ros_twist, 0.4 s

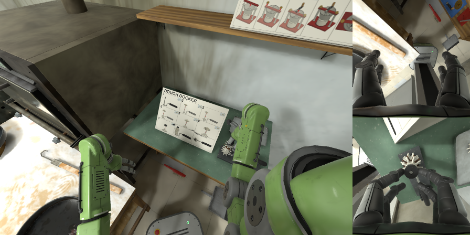R 385 -412 148, 1 0 -100, 46 -89 0, 27, tips 18 -21 147, 18 22 147, -18 21 147, -18 -21 147. L 394 201 129, 0 0 -100, 0 -100 0, 126, tips 18 74 147, 18 -74 147, -18 -74 147, -18 74 147. Base. Camera 107 -19 808, 62 -15 -77, -24 -97 0

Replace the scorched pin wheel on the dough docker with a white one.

right_twist: {linear: {x: 0.007, y: -0.010, z: 0.001}, angular: {x: 0.00, y: 0.01, z: 0.58}}
right_gripper: {position: 0.008}
right_thumb: {thumb_x: 0.000, thumb_y: 0.056, thumb_z: -0.030}
right_index: {index_x: 0.000, index_y: -0.082, index_z: -0.046}
right_middle: {middle_x: 0.000, middle_y: -0.081, middle_z: -0.042}
right_ring: {ring_x: 0.000, ring_y: 0.080, ring_z: -0.042}
left_twist: {linear: {x: 0.000, y: 0.000, z: 0.000}, angular: {x: 0.00, y: 0.00, z: 0.00}}
left_gripper: {position: 0.126}
left_thumb: {thumb_x: 0.000, thumb_y: 0.000, thumb_z: 0.000}
left_index: {index_x: 0.000, index_y: 0.000, index_z: 0.000}
left_middle: {middle_x: 0.000, middle_y: 0.000, middle_z: 0.000}
left_ring: {ring_x: 0.000, ring_y: 0.000, ring_z: 0.000}
cmd_vel: {linear: {x: 0.000, y: 0.000}, angular: {z: 0.000}}
